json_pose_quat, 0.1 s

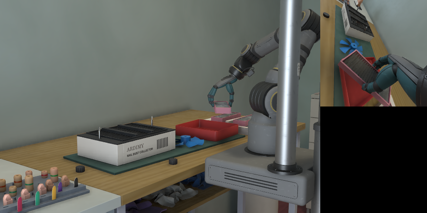R 353 -201 135, 0 1 -100, 82 58 1, 51, tips 13 9 104, 18 72 105, 4 73 105. Base. Camera -517 1225 385, 63 -76 -15, -77 -63 -1
{"arm": {"position": [0.353, -0.201, 0.135], "rotation": [0.000, 0.460, 0.888, 0.004], "gripper": 0.051, "thumb": [0.013, 0.009, 0.104], "index": [0.018, 0.072, 0.105], "middle": [0.004, 0.073, 0.105]}, "base": [0.000, 0.000, 0.000]}

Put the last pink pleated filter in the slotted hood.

{"arm": {"position": [0.326, -0.277, 0.126], "rotation": [-0.001, 0.554, 0.833, 0.000], "gripper": 0.036, "thumb": [0.013, 0.026, 0.102], "index": [0.018, 0.060, 0.104], "middle": [0.004, 0.066, 0.104]}}
